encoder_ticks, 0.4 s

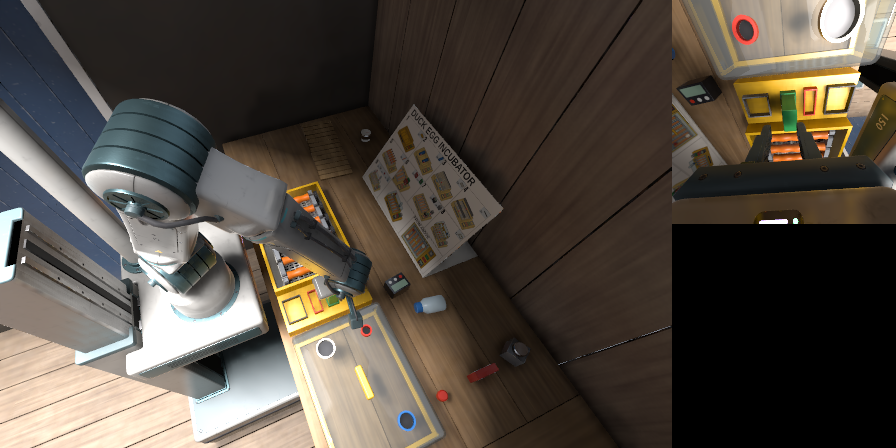R joints 58 19 28 135 12 37 -130, 354 -113 144, 2 31 -95, -100 1 -2, 35. Torso joints 545. Base. Camera 234 -402 881, 21 51 -83, 92 -38 0
2706,2265,2372,3587,2187,2468,568,35,545,0,0,2048

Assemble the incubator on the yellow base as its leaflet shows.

2604,2345,2277,3406,2030,2501,695,73,545,0,0,2048
